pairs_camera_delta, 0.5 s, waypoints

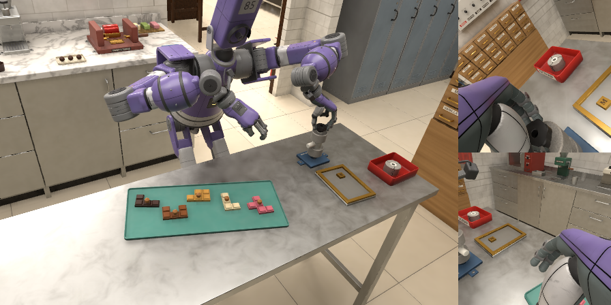R 78 -75 1197, 24 53 82, 76 43 -50, 70, tips 15 4 124, 24 89 126, 7 89 125, -10 40 66. L 344 -98 1344, -8 81 59, -98 5 -19, 31, tips 16 -23 125, 24 -69 125, 7 -69 125, -10 -41 66. Base. Camera 833, 8 -81 -58

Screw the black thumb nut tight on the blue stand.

R: position x=+0 y=+0 z=+0 grip=-1 thumb thumb_x=+0 thumb_y=+0 thumb_z=+0 index index_x=+0 index_y=+0 index_z=+0 middle middle_x=+0 middle_y=+0 middle_z=+0 ring ring_x=+0 ring_y=+0 ring_z=-1 | L: position x=+0 y=+0 z=+1 rotation rx=-4.2 ry=+43.9 rz=+31.8 grip=-18 thumb thumb_x=+2 thumb_y=-32 thumb_z=-11 index index_x=-2 index_y=+16 index_z=-4 middle middle_x=+0 middle_y=+16 middle_z=-6 ring ring_x=+0 ring_y=+0 ring_z=-5 | base forward=+0 left=+0 turn_left=+0.0
